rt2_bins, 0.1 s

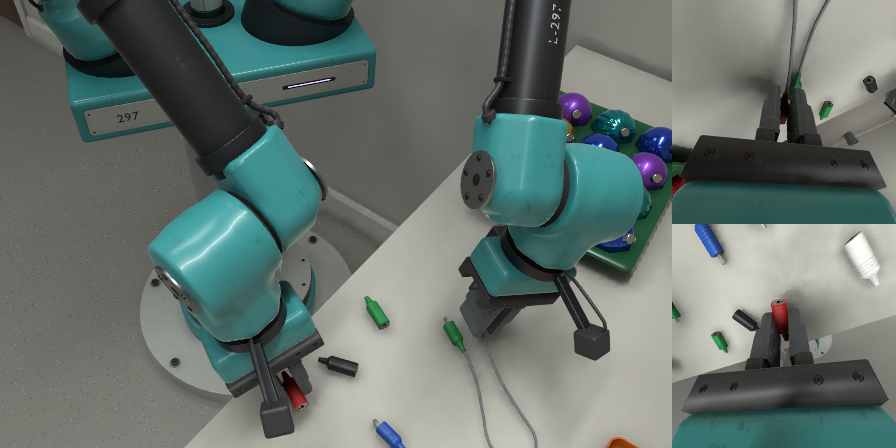R 686 -58 43, 14 26 -96, 18 -96 -23, 13. L 674 164 41, -4 -31 -95, 1 -95 31, 12. Camera 1019 -126 656, -63 22 -75, 31 95 1

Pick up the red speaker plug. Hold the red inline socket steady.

0 125 136 129 140 131 121 238 128 127 128 115 137 129 240
